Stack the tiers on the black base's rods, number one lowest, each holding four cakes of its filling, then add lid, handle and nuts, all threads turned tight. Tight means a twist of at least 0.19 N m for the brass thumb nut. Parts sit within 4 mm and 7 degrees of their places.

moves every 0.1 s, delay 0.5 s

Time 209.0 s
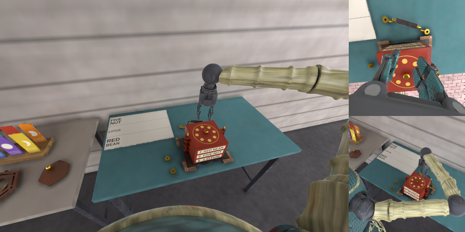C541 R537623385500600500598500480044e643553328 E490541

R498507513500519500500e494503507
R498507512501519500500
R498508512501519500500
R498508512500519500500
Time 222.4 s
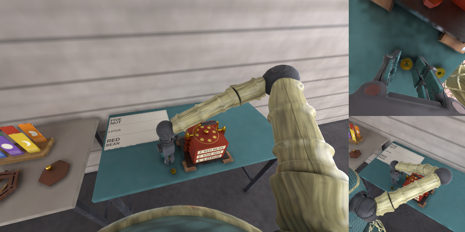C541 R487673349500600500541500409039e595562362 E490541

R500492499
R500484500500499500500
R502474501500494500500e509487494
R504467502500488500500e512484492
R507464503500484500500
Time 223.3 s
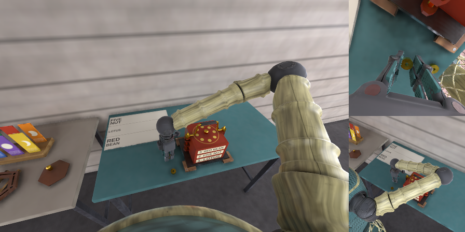C541 R488664349500600500546500411026e598559360 E490541

R514468506499481500500e522492485
R515468507500481500500e520492485
R516469507500481499500
R517470507500481499500
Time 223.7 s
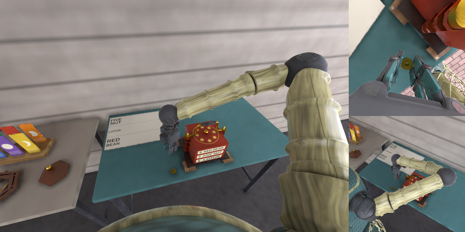C541 R492650351500600501569500427026e604550356 E490541

R518471508500481499500
R520472509500481500500
R521476509500482500500
R522489509500483499500
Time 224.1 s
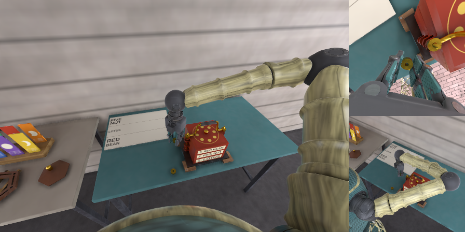C541 R499635354499600500587501451026e614545349 E490541

R520504509500484499500
R512513506500490499500
R503515502
R499510499
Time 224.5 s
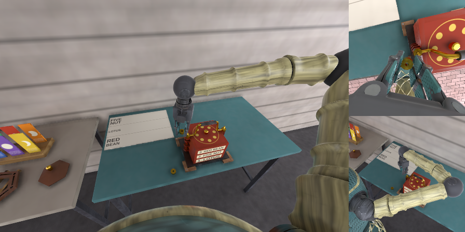C541 R508623357499600500597501478026e624542341 E490541

hold
hold
hold
R499501500
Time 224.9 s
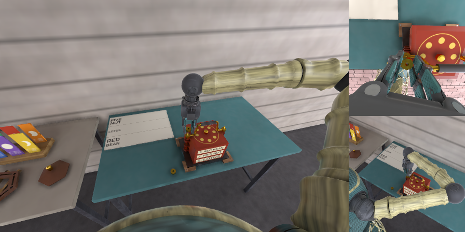C541 R514624361500600500600500496026e631545337 E490541

R498501499
R498502499
R499503499e501505501
R500504500
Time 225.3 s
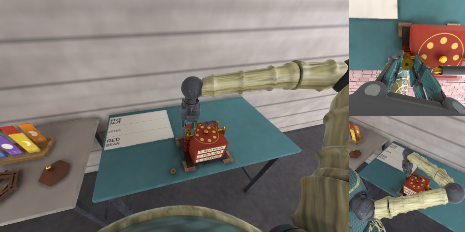C541 R514626360500600500600500496026e631546338 E490541

R500504500
R499503500
hold
hold
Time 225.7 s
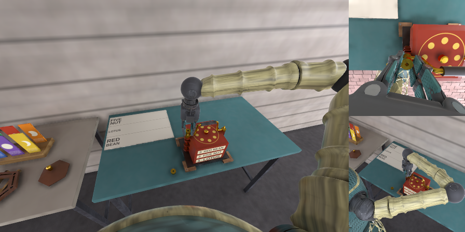C541 R514627360500600500600500496026e630546338 E490541

hold
R500501499500492500500
R500502499500483500500
R500502500500473500500
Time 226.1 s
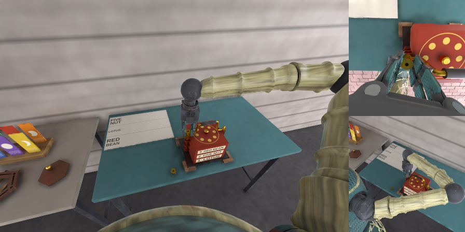C541 R514628360500600500600500496026e630548338 E490541

R500501500500466500500
R500500500500463500500
R499499500500463499500e502507502
R499499499500463499500
R500501499500464500500
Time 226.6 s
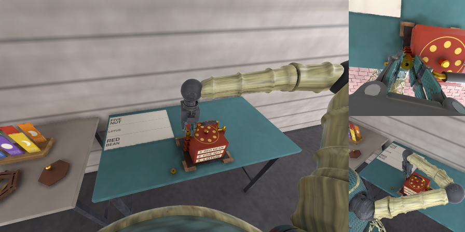C541 R514629360500600500600500508026e631548338 E490541

R500504500500470500500
R500506500500479500500
R500504500500489500500
hold
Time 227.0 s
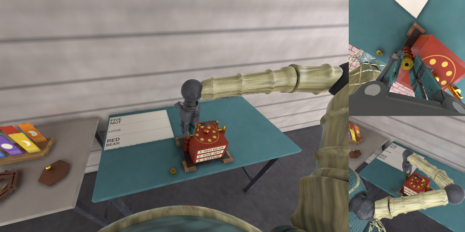C541 R514629360500600500581500558026e631550339 E490541

hold
hold
hold
R500499500500503500500
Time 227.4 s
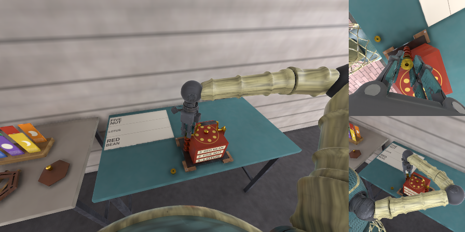C541 R514631360500600500548500588026e631552339 E490541

R500499500500521500500
R500499500500540500500e498497500
R500499500500548500500
R500499500500550500500
R500499499500550500500
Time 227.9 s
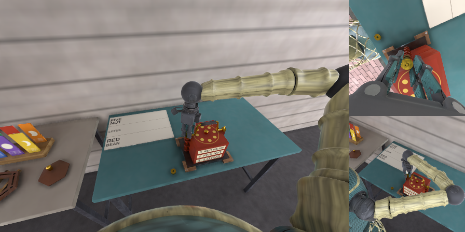C541 R514631360500600500545500589026e631553339 E490541

R499499499500550500500e499496500
R499499499500550500500
R499499499500550501500
R499499499500550501500
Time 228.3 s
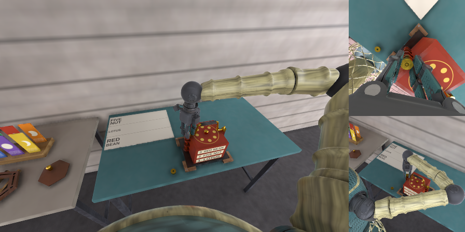C541 R514631360500600500582500557026e631551339 E490541

R499499499500549500500e500496499
R499499499500549500500
R499499499501550501500
R499499499501550501500
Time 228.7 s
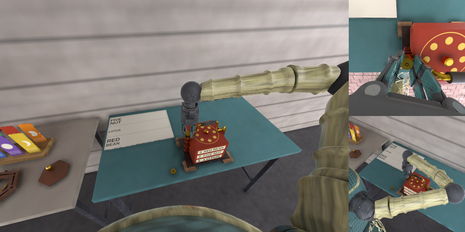C541 R514631360500600500599500485026e630549339 E490541

R499499499500550501500
R499499500500550501500e499496499
R499499500500550500500
R499499500501550500500
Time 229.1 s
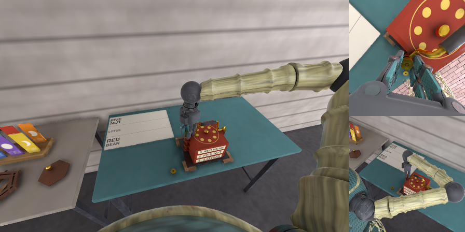C541 R514631360500600500562499421026e629546339 E490541

R499499500501550501500
R499499500501545501510e499496498
R499499500500526500506
R499499500500508500500
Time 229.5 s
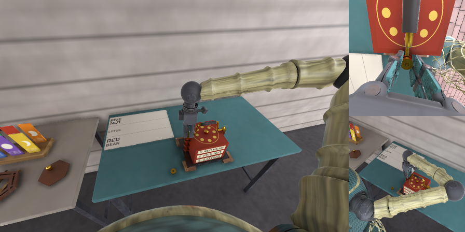C541 R514631360500600500490500400026e629543338 E490541

hold
R500498499500498500500
R500493499500491500500
R500488500500481500500
